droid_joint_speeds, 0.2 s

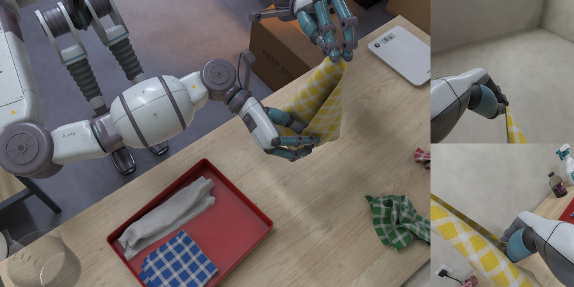R joints 97 18 -80 102 -1 -72 157, 840 192 1062, 61 73 -31, 77 -64 -1, 0, tips 20 50 153, 30 62 155, 5 63 154. L joints 89 65 -56 120 -34 -34 110, 807 221 1292, 92 -34 -21, -21 2 -98, 0, tips 19 -51 153, 32 -62 155, 6 -59 154. Torso joints 429. Base. Camera 1067 -233 1790, -41 29 -87, 58 81 0

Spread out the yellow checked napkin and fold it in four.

[0.00, 0.00, 0.00, 0.00, 0.00, 0.00, 0.00, 1.00, 0.000, 0.000, 0.000, 0.000, 0.000, 0.000, 0.000, 0.000, 0.000, -0.34, -0.11, 0.42, 0.00, 0.15, 0.11, -0.30, 1.00, 0.000, 0.000, 0.000, 0.000, 0.000, 0.000, 0.000, 0.000, 0.000, 0.002, 0.000, 0.000, 0.00]
